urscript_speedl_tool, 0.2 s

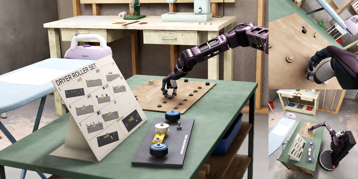R 135 582 1957, 0 100 0, -83 0 56, 21, tips 13 22 104, 20 55 105, 5 56 105, -8 34 54, -18 33 49. Base. Camera 609, -1 27 96, 100 5 0

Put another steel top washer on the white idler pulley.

speedl(in_tool([0.080, -0.041, -0.106, 0.00, 0.00, -0.06]), a=5)
rq_move(238)
set_thumb([0.002, 0.006, 0.002])
set_index([0.000, 0.000, 0.000])
set_middle([0.000, 0.000, 0.000])
set_ring([0.000, 0.000, -0.006])
set_little([0.000, 0.000, 0.000])
set_base([0.000, 0.000, 0.00])
